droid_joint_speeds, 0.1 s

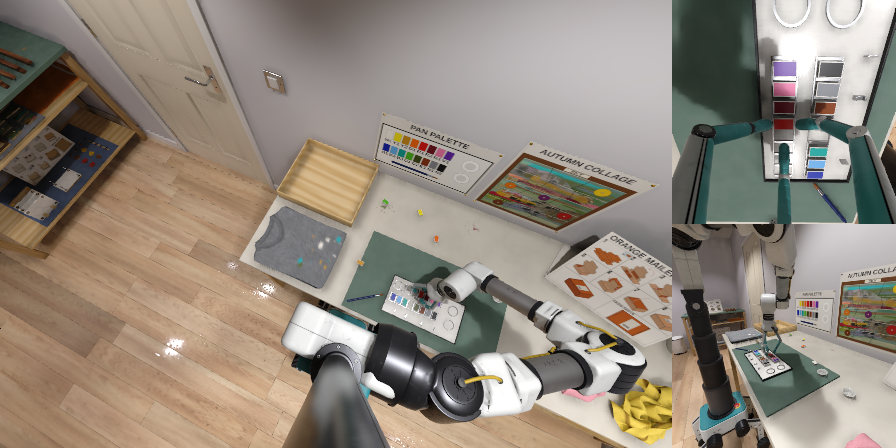R joints 73 63 -120 113 -114 46 89, 307 -231 845, 0 14 -99, -86 50 7, 34, tips 0 -25 199, 21 12 200, -17 10 198. Torso joints 539. Base. Camera 25 12 2038, 33 15 -93, 40 -92 -1

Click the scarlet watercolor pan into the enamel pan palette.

[-0.03, -0.01, 0.00, -0.03, -0.01, -0.03, -0.01, 0.91, 0.000, 0.045, -0.010, -0.044, -0.014, 0.000, 0.021, -0.009, -0.002, 0.000, 0.000, 0.000, 0.00]
